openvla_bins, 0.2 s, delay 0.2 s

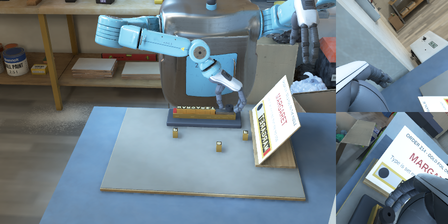R 204 -19 1415, 2 85 53, 95 15 -27, 34, tips 15 22 124, 24 71 125, 6 72 125. L 351 -166 1124, 3 85 53, -9 -53 84, 96, tips 15 12 123, 21 -106 124, 4 -106 125. Camera 816, -3 -85 -53

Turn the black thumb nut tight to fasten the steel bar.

128 129 128 127 68 92 91 128 128 128 128 128 128 128 128 128 128 128 128 128 128 128 255 128 128 128 128 128 128 128 128 128
